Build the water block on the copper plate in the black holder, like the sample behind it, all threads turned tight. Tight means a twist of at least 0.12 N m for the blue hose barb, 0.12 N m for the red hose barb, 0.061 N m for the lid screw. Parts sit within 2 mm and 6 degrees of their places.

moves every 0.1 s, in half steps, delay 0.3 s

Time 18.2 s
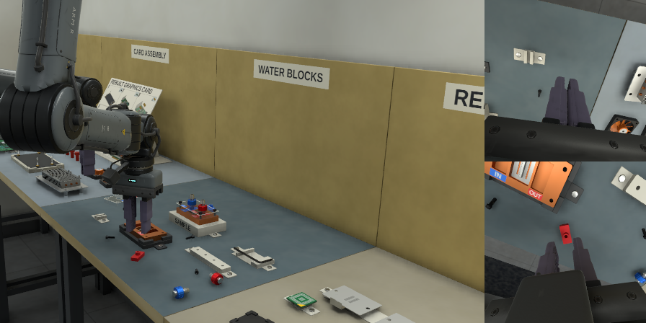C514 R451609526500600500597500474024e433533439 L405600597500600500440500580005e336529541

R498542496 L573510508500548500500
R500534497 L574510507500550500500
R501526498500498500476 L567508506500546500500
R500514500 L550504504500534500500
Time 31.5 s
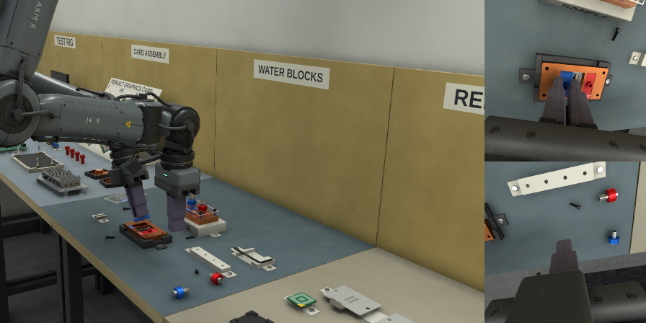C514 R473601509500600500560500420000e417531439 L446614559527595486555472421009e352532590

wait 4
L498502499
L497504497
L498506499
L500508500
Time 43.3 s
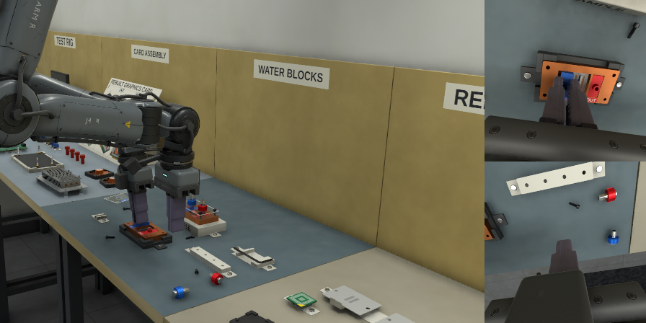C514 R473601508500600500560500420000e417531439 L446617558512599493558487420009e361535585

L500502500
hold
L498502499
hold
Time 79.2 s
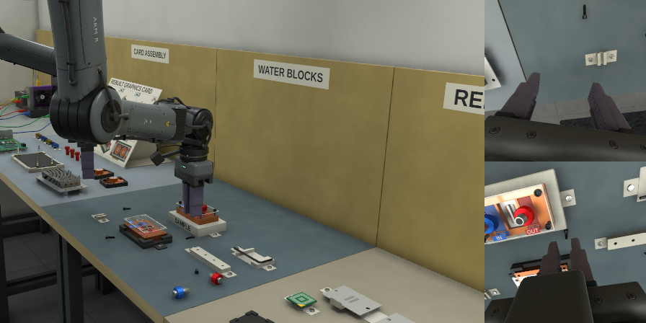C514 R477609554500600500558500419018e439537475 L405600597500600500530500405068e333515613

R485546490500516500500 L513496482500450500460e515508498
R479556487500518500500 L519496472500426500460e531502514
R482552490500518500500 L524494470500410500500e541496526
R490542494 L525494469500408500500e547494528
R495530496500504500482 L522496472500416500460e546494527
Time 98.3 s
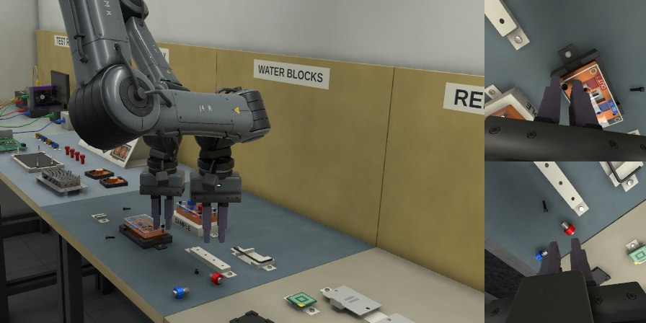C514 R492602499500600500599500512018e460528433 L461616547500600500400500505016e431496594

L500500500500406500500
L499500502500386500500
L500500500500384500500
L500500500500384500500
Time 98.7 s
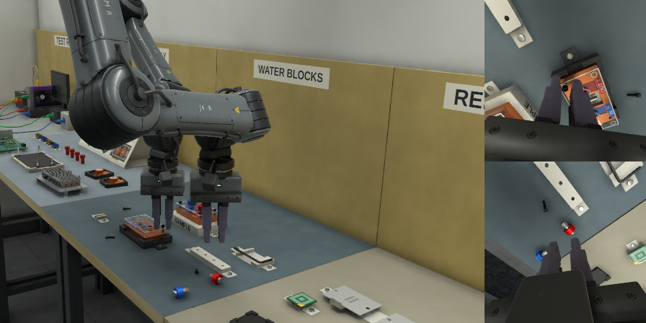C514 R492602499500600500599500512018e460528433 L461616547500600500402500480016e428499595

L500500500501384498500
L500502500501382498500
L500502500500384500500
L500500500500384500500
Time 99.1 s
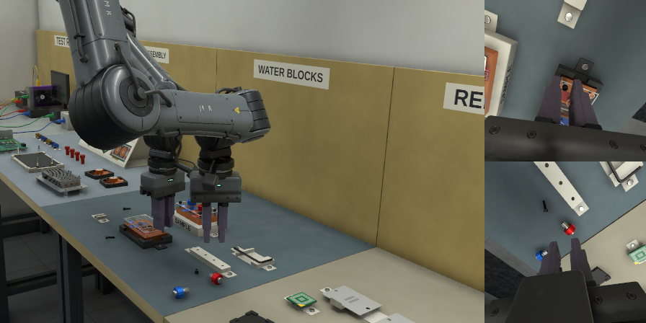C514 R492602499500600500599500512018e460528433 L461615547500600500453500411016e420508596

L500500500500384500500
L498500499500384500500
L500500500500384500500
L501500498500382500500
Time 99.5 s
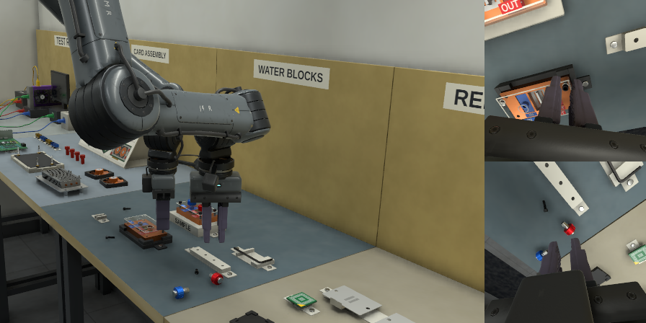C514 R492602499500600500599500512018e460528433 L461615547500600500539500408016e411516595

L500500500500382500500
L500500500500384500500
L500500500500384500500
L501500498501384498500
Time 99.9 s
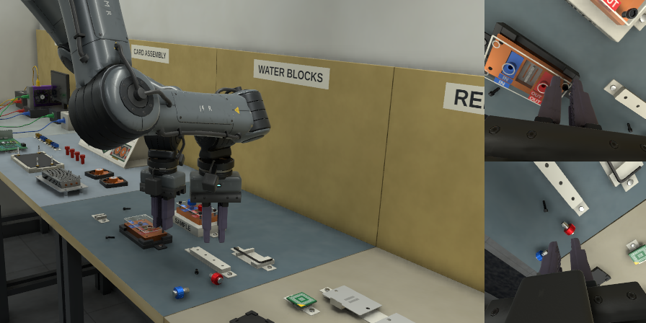C514 R492602499500600500599500512018e460528433 L461615547500600500596500473016e402524591

L501500498501384498500
L498500499500384500500
L500500500500384500500
L501500498500384500500
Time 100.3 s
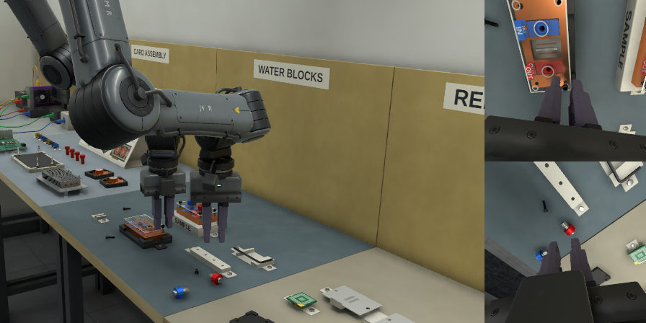C514 R492602499500600500599500512018e460528433 L461615547500600500582500557016e393530583

L500500500500384500500
L500500500501386498500
L500500500501386498484
L501498498500386500500
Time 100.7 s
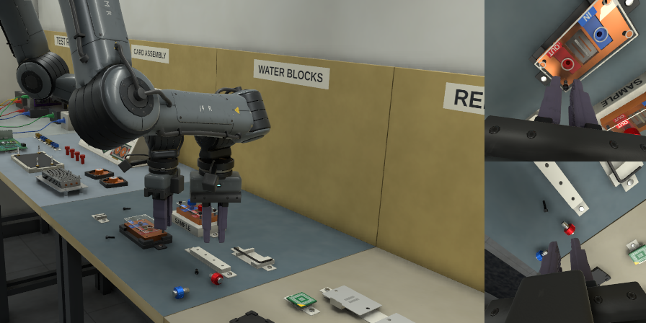C514 R492602499500600500599500512018e460528433 L461615547500600500507501600016e383535573

L500500500500392500500
L500500500501434498500
L500500500501478498500
hold
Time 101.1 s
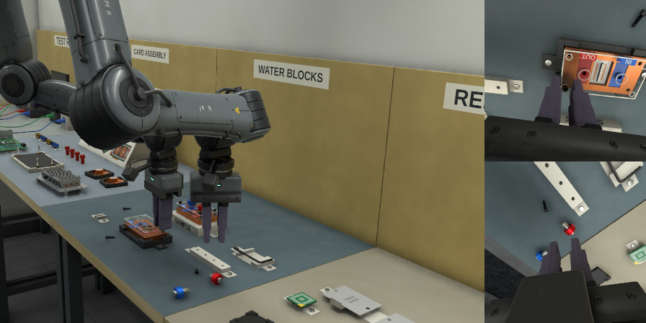C514 R492602499500600500599500512018e460528433 L461615547499600499428500569016e376537566

hold
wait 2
L502500501500550500500
L502500501500598500500
L502500501500616500500e528492535
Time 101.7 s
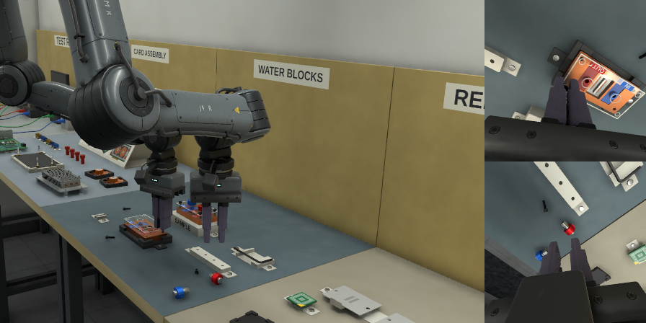C514 R492602499500600500599500512018e460528433 L461615547500600500416500554007e376537565

L502500501500618500500
L502500501500618500500
L501500498500618500500
L501500498500620500500
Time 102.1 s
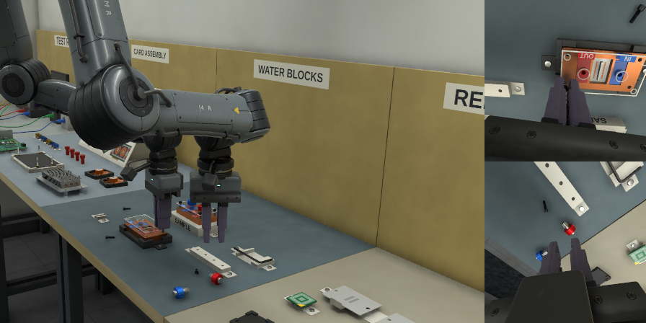C514 R492602499500600500599500512018e460528433 L461615547500600500470500595007e381535572

L501500498500620500500
L501500498500618500500
L501500498500618500500
L500500497500618500500
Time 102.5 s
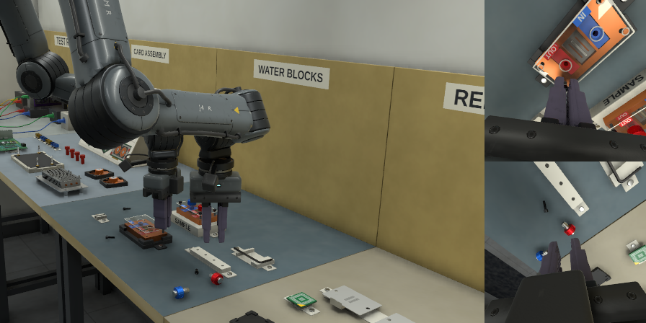C514 R492602499500600500599500512018e460528433 L461616547500600500555500583007e390532581

L500498497500618500500
L500498497500618500500
L498500499500616500500
L498500499500616500500
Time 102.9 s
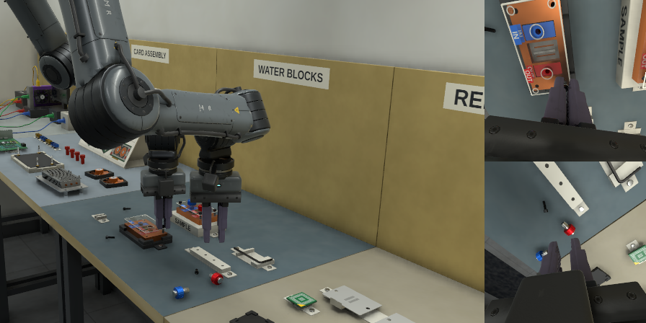C514 R492602499500600500599500512018e460528433 L461616547500600500600500509007e400525589

L498500499500618500500
L498500499500618500500
L498500499500616500500
L497500500500616500500
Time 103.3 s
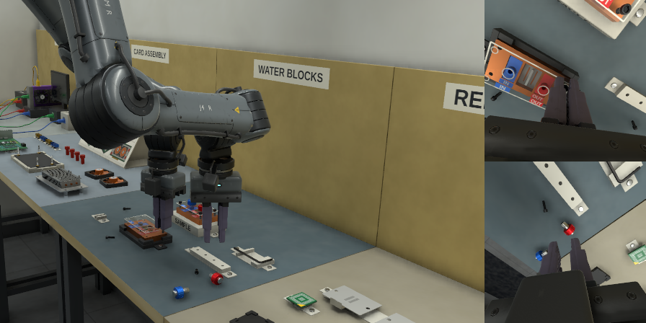C514 R493602499500600500599500512018e460528433 L461616547500600500570500429007e409518594

L497500500502616501500
L497500500502616501500
L497498500500616500500
L499498502500618500500
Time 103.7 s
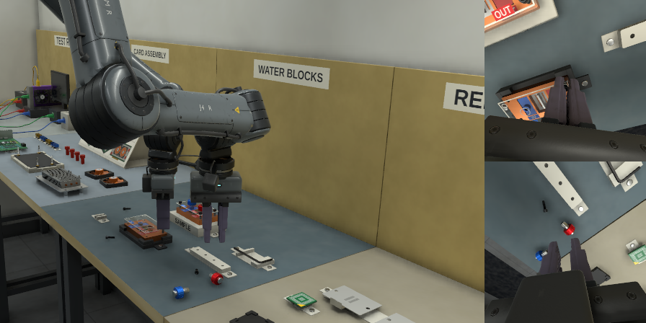C514 R493602499500600500599500512018e460528433 L461616547500600500489500401007e418510596

L499500502500614500500
L499498502500600500500
L499498502500582500500
L499498502502560501500
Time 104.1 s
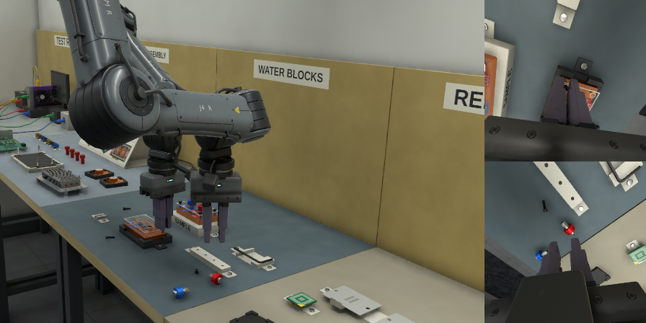C514 R492602498500600500599500512018e460528433 L461616547500600500416500446007e426501595

L500498503503540500510
L500498503501522498509
L500498503500506500500
hold
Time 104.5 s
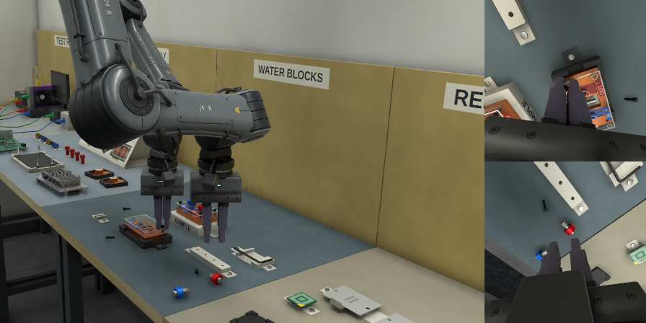C514 R492602498500600500599500512018e460528433 L461616547500600500400500499007e431496594

L503500497500490500500
L501500496500450500500
L500500497500406500500
L500500500500386500500
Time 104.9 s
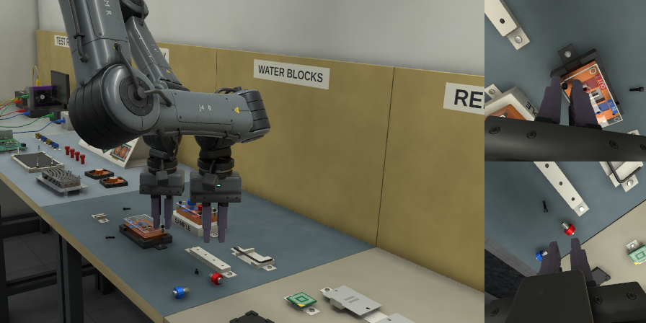C514 R492602499500600500599500512018e460528433 L461615547500600500400500504016e431496594

L500500500500384500500
L500500500500384500500
L500500500500382500500
L500500500500384500500
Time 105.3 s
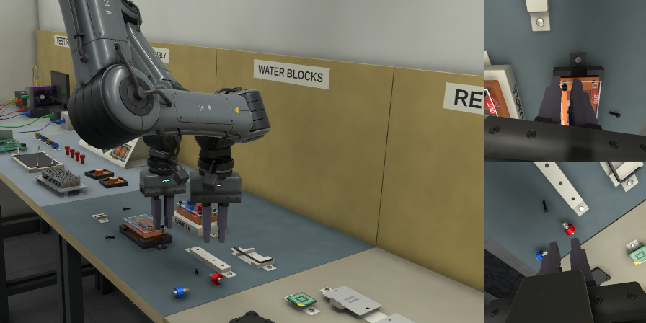C514 R492602499500600500599500512018e460528433 L461615547500600500420500440016e424504596

L500500500500384500500
L500502500500384500500
L500502500500384500500
L500500500502384501500
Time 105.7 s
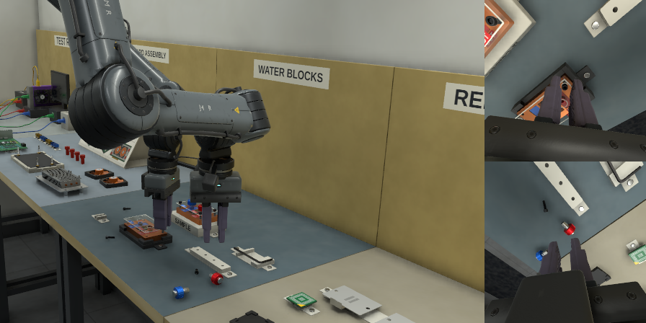C514 R492602499500600500599500512018e460528433 L461615547500600499496499400016e415512596

L500500500502382501500
L501500498501382498500
L500500500501384498500
L500500500500384500500
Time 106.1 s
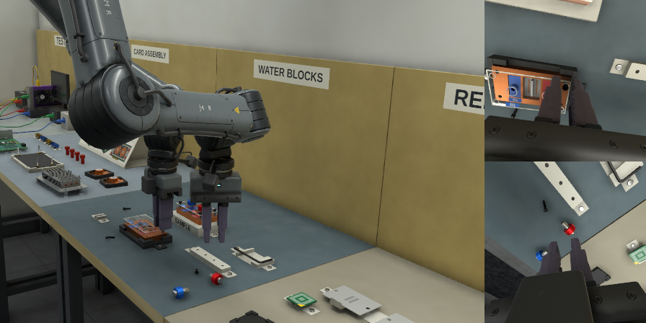C514 R492602499500600500599500512018e460528433 L461615547500600500575500434016e407520593

L500500500500384500500
L500500500500384500500
L501500498500384500500
L501500498501384498500
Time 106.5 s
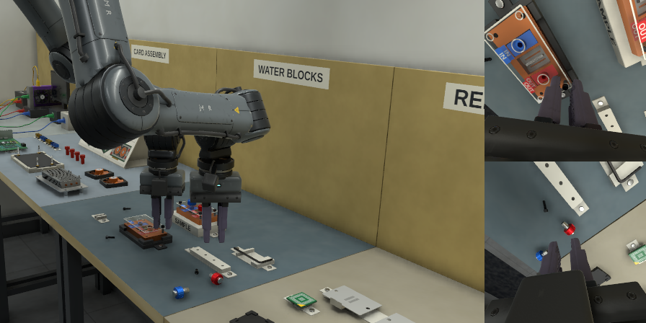C514 R492602499500600500599500512018e460528433 L461615547500600500599500517016e398527587

L501500498501384498500
L498500499500384500500
L500500500500384500500
L500500500501386498500
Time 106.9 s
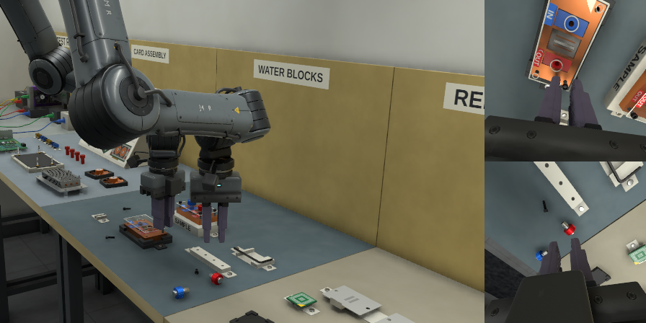C514 R492602499500600500599500512018e460528433 L461615547500600500549500587016e388533578

L500500500501386498484
L500498500501384498500
L500498500500392500500
L500500500500434500500
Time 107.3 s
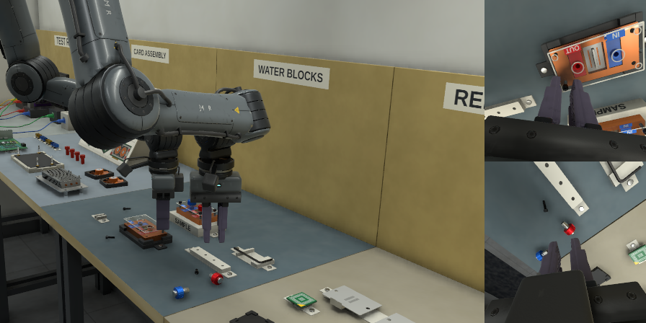C514 R492602499500600500599500512018e460528433 L461615547500600500464500593016e379536569

L500500500501478498500
L502500501
hold
hold
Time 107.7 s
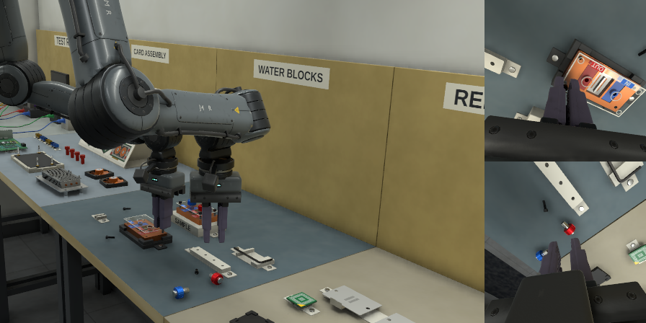C514 R492602498500600500599500512018e460528433 L461615547500600500416500554007e376537565

hold
L502502501500550500500
L502502501500600500500
L502502501500616500500e529494536
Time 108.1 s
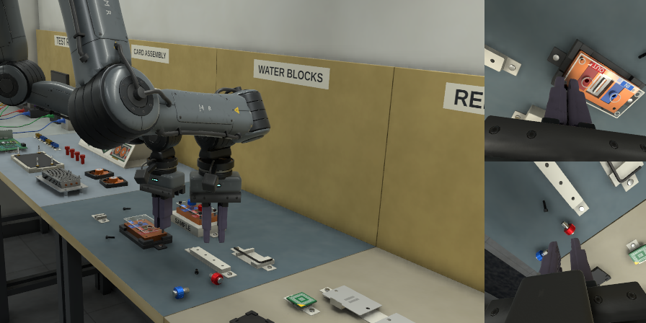C514 R492602498500600500599500512018e460528433 L461615547500600500416500554006e376537565

L502502501500618500500
L502502501500620500500
L501502498500620500500
L501502498500618500500
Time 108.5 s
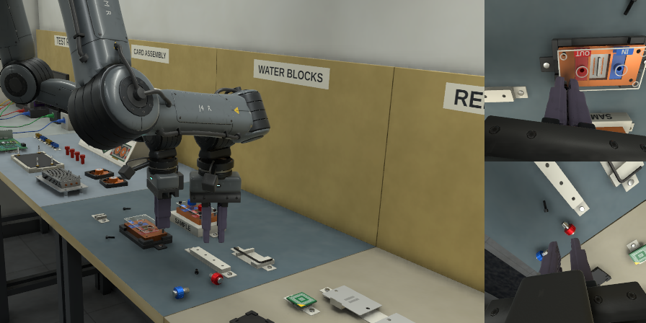C514 R492602499500600500599500512018e460528433 L461615547500600500480500598006e381536572

L501502498500618500500
L501502498500620500500e554470548
L500502497500620500500
L500502497500618500500
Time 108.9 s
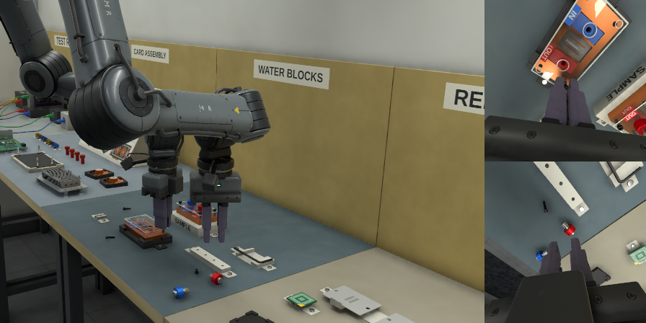C514 R492602499500600500599500512018e460528433 L461615547500600500563500577006e390532581

L498502499500618500500
L498502499500620500500
L498502499500618500500
L497502497500616500500
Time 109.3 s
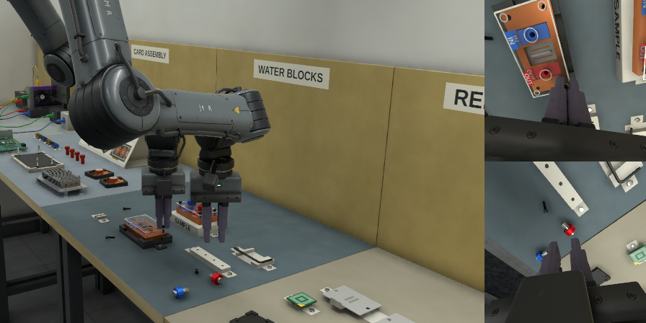C514 R492602499500600500599500512018e460528433 L461615547500600500600500499006e401525590

L497502497500616500500
L497502497500618500500
L496502499500618500500
L496502499502618501500
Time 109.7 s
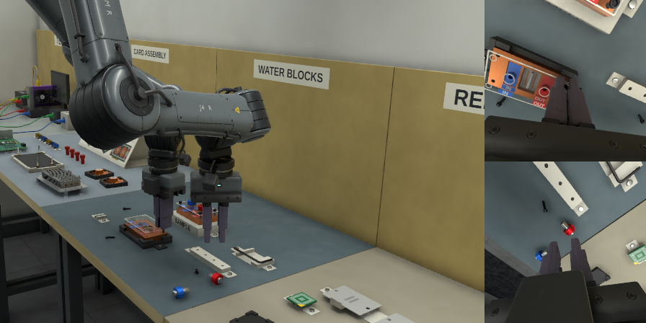C514 R493602499500600500599500512018e460528433 L461615547500600500562500421006e410517595

L496502499502616501500
L497502500500616500500
L497502500500616500500
L497502500502618501500
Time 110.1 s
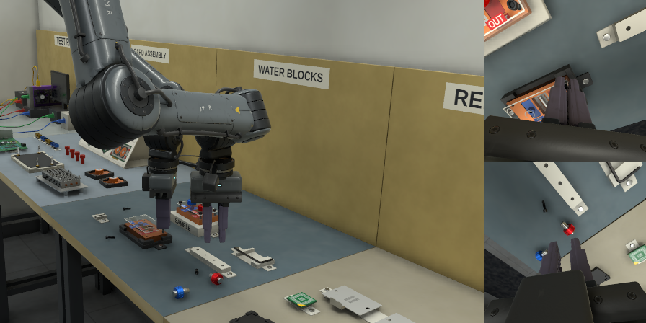C514 R493602499500600500599500512018e460528433 L461615547500600500478500403006e419509596

L497502500502614501500
L497502500500600500500
L499502502500582500500
L499502502500560500500
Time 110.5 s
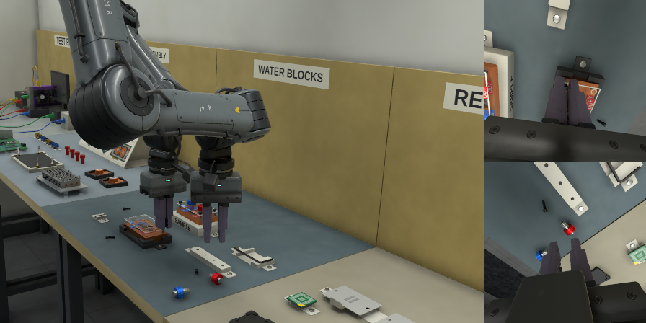C514 R493602499500600500599500512018e460528433 L461615547500600500411500455006e427500595

L499502502502540501510e504496495
L499502502502522501500
hold
hold
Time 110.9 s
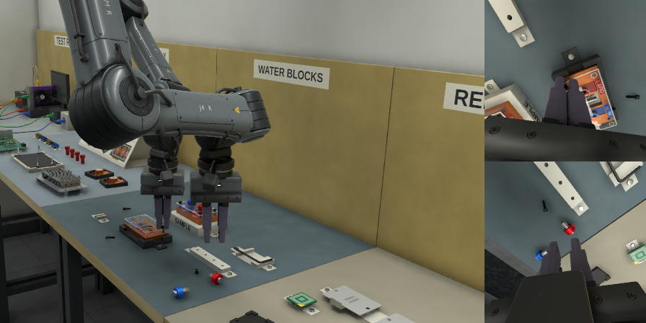C514 R492602498500600500599500512018e460528433 L461615547500600500400500502006e431496594

hold
L503498497
L501498498500490497500
L500498500501450498500
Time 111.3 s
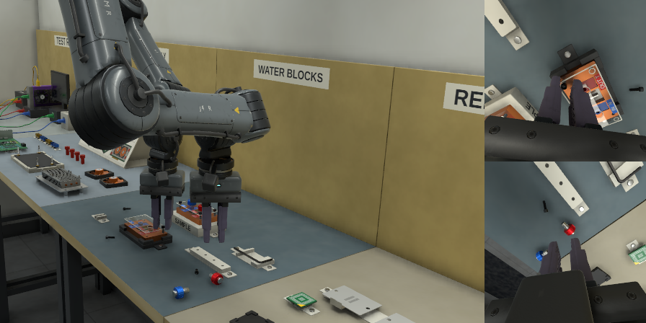C514 R492602499500600500599500512018e460528433 L461616547499600500400499505016e431496594

L500500500500406500500
L501500498500388500500
L500502500500384500500
L500500500500382500500
